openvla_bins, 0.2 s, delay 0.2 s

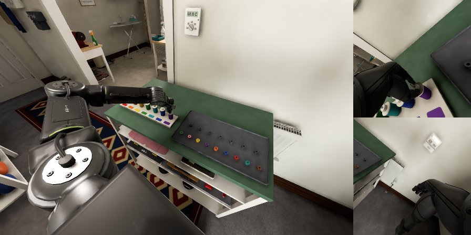R 536 254 138, 0 70 72, 61 -57 55, 81, tips 13 -10 103, 18 89 104, 3 90 105, -11 90 102, -24 88 86. L -37 -41 708, 3 66 75, -37 70 -61, 4, tips 13 -27 104, 13 -49 105, 6 -38 53, -9 -36 47, -18 -35 43. Base. Head 38 46. Camera 560, 0 -70 -72

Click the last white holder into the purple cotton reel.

128 128 128 128 128 128 255 128 128 128 128 128 128 128 128 128 128 128 128 128 128 128 128 128 128 128 128 128 0 127 131 129 127 125 130 128 128 128 128 128 128 128 128 128 128 128 128 128 128
